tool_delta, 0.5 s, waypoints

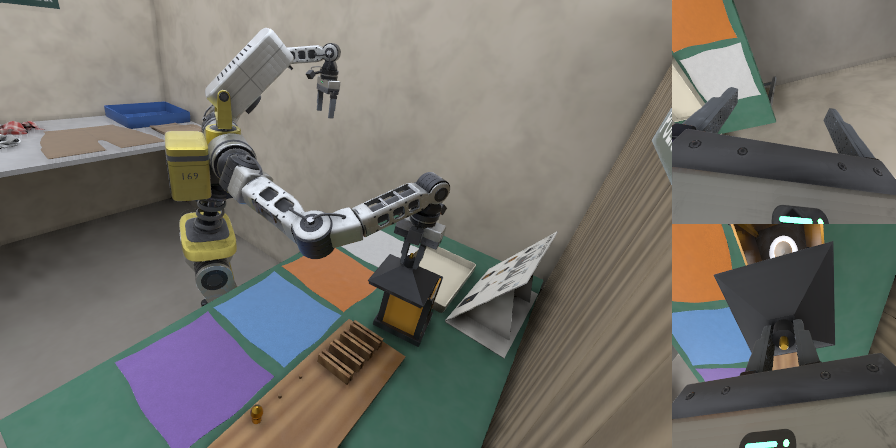R 257 492 702, -1 100 1, 86 1 -51, 25. L -7 283 1365, 0 100 0, -41 0 91, 110. Base. Camera 1596, 6 50 86, 99 -13 0

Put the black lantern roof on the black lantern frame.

R579516511500500498475 L500500500
